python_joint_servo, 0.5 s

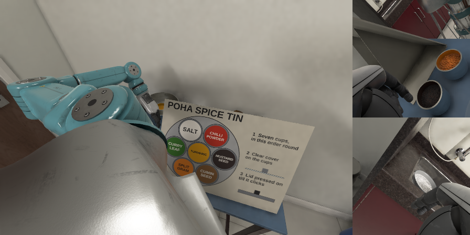R joints 7 94 -13 120 49 -73 88, 415 -500 999, 0 -1 -100, 67 -74 0, 96, tips 15 -12 123, 21 106 124, 4 106 125. L joints 111 133 -114 105 114 -81 -93, 150 522 933, 0 0 -100, -47 88 0, 41, tips 15 -8 124, 15 -85 125, 6 -44 74. Torso joints 340. Base. Head 68 45. Camera 87 75 1399, 26 66 -71, 93 -37 0
right.servo_j([0.126, 1.636, -0.230, 2.096, 0.858, -1.281, 1.530])
right.gripper.move(0.096)
right.move_thumb(0.015, -0.012, 0.123)
right.move_index(0.021, 0.106, 0.124)
right.move_middle(0.004, 0.106, 0.125)
left.servo_j([1.943, 2.330, -1.982, 1.830, 1.986, -1.415, -1.625])
left.gripper.move(0.041)
left.move_thumb(0.015, -0.008, 0.124)
left.move_index(0.015, -0.085, 0.125)
left.move_middle(0.006, -0.044, 0.074)
torso.move(0.340)
base.move(0.000, 0.000, 0.000)
head.move(1.188, 0.786)

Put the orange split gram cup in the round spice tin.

right.servo_j([0.127, 1.638, -0.232, 2.097, 0.858, -1.279, 1.531])
left.servo_j([1.891, 2.379, -2.055, 2.050, 1.914, -1.479, -1.812])
